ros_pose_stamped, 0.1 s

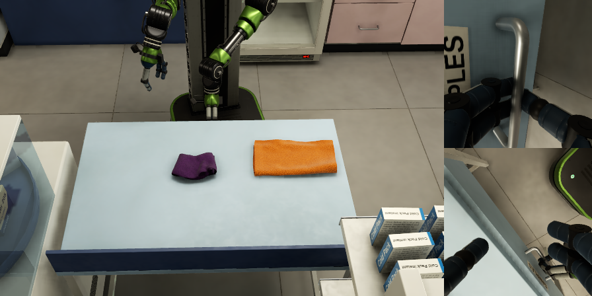R 401 -324 254, 0 0 -100, -76 65 0, 56, tips 0 -37 146, 12 36 147, -12 36 147. L 479 -132 30, 80 -17 -58, -56 12 -82, 0, tips 0 5 143, 12 -5 145, -12 -4 145. Base. Camera 1758 -389 1433, -64 15 -76, 22 97 0
right_pose: {position: {x: 0.4012, y: -0.3237, z: 0.2537}, orientation: {x: 0.421, y: -0.907, z: -0.001, w: 0.001}}
right_gripper: {position: 0.0563}
right_thumb: {thumb_x: 0.0000, thumb_y: -0.0373, thumb_z: 0.1456}
right_index: {index_x: 0.0115, index_y: 0.0361, index_z: 0.1468}
right_middle: {middle_x: -0.0115, middle_y: 0.0362, middle_z: 0.1468}
left_pose: {position: {x: 0.4790, y: -0.1318, z: 0.0296}, orientation: {x: -0.558, y: 0.690, z: -0.358, w: 0.290}}
left_gripper: {position: 0.0000}
left_thumb: {thumb_x: 0.0000, thumb_y: 0.0049, thumb_z: 0.1430}
left_index: {index_x: 0.0115, index_y: -0.0052, index_z: 0.1446}
left_middle: {middle_x: -0.0115, middle_y: -0.0043, middle_z: 0.1447}
base: {forward: 0.0000, left: 0.0000, turn_left: 0.000}

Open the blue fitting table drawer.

right_pose: {position: {x: 0.3999, y: -0.3232, z: 0.2544}, orientation: {x: 0.421, y: -0.907, z: 0.000, w: 0.000}}
right_gripper: {position: 0.0562}
right_thumb: {thumb_x: 0.0000, thumb_y: -0.0376, thumb_z: 0.1459}
right_index: {index_x: 0.0115, index_y: 0.0365, index_z: 0.1469}
right_middle: {middle_x: -0.0115, middle_y: 0.0359, middle_z: 0.1468}
left_pose: {position: {x: 0.4285, y: -0.1213, z: 0.0340}, orientation: {x: -0.557, y: 0.690, z: -0.360, w: 0.291}}
left_thumb: {thumb_x: 0.0000, thumb_y: -0.0158, thumb_z: 0.1301}
left_index: {index_x: 0.0115, index_y: 0.0110, index_z: 0.1354}
left_middle: {middle_x: -0.0115, middle_y: 0.0121, middle_z: 0.1363}
base: {forward: -0.0003, left: 0.0001, turn_left: 0.000}
